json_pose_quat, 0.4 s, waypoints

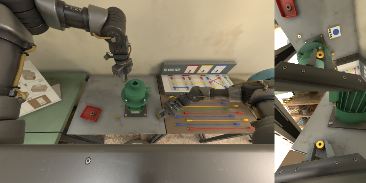R 359 -166 15, -35 74 -58, 90 43 1, 29. L 500 73 260, 0 0 -100, 82 -57 0, 22. Base. Head 0 55. Camera 122 0 669, 57 0 -82, 0 -100 0
{"right": {"position": [0.359, -0.166, 0.015], "rotation": [0.387, -0.474, -0.751, -0.248], "gripper": 0.029}, "left": {"position": [0.500, 0.073, 0.260], "rotation": [0.001, 0.885, 0.466, 0.000], "gripper": 0.022}, "base": [0.000, 0.000, 0.000], "head": [-0.001, 0.960]}

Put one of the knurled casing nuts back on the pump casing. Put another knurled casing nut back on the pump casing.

{"right": {"position": [0.360, -0.168, 0.023], "rotation": [0.355, -0.485, -0.767, -0.226], "gripper": 0.036}, "left": {"position": [0.500, 0.074, 0.260], "gripper": 0.000}}
